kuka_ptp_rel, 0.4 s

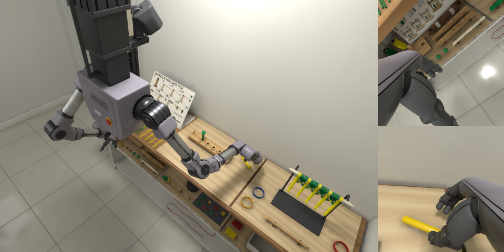R joints 11 37 75 37 -48 26, 538 -546 879, 14 26 -96, 87 -49 0, 42, tips 15 18 124, 23 76 126, 5 76 125, -11 40 66, -27 37 60. L joints -55 4 113 0 -44 0, 45 294 731, -39 5 -92, -92 4 39, 96, tips 15 12 123, 26 -105 124, 5 -106 125, -16 -106 122, -40 -102 103. Torso joints 539. Base. Camera -468 -768 2012, 59 43 -69, 64 -76 7

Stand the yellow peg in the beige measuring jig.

R: PTP_REL {A1 1.89, A2 -2.37, A3 -6.57, A4 0.84, A5 3.81, A6 -4.92}
R: GRIP(42.5)
L: PTP_REL {A1 0.01, A2 -0.06, A3 -0.01, A4 -0.01, A5 0.00, A6 -0.04}
